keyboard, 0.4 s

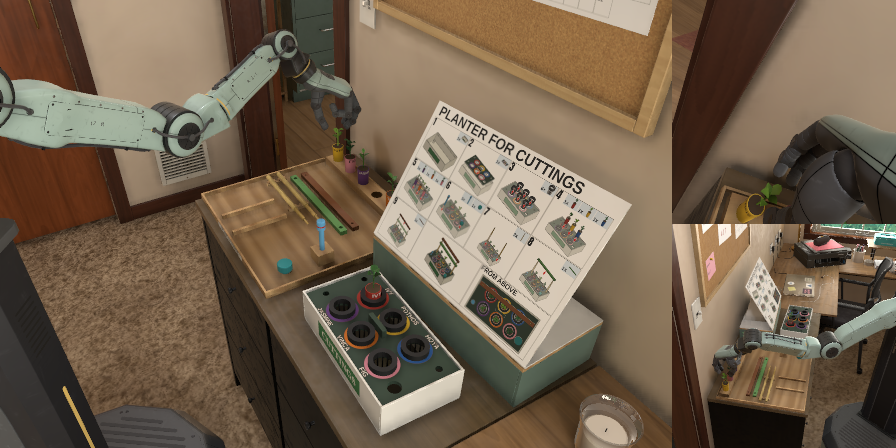R -17 700 1382, 5 100 0, 98 -5 22, 37, tips 19 28 148, 31 84 150, 8 85 150, -13 48 79. Base. Camera 1604, -1 60 80, 100 2 0

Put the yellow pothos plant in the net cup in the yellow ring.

> a1 f5 w3
